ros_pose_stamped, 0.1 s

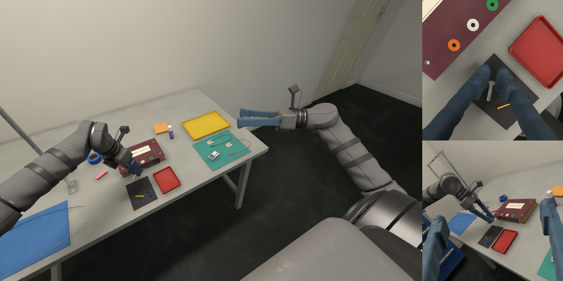R 482 -374 301, 63 77 -10, 70 -61 -37, 124. L 631 5 75, 11 -26 -96, -78 -62 8, 9. Camera 92 -40 671, 63 -35 -69, -48 -88 0
right_pose: {position: {x: 0.4825, y: -0.3741, z: 0.3009}, orientation: {x: -0.718, y: -0.187, z: -0.539, w: 0.398}}
right_gripper: {position: 0.1240}
left_pose: {position: {x: 0.6307, y: 0.0049, z: 0.0747}, orientation: {x: 0.895, y: -0.423, z: 0.104, w: 0.095}}
left_gripper: {position: 0.0086}

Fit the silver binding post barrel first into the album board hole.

right_pose: {position: {x: 0.4826, y: -0.3739, z: 0.3009}, orientation: {x: -0.718, y: -0.187, z: -0.539, w: 0.398}}
left_pose: {position: {x: 0.6562, y: -0.0056, z: 0.1055}, orientation: {x: 0.829, y: -0.444, z: 0.266, w: 0.215}}
left_gripper: {position: 0.0082}
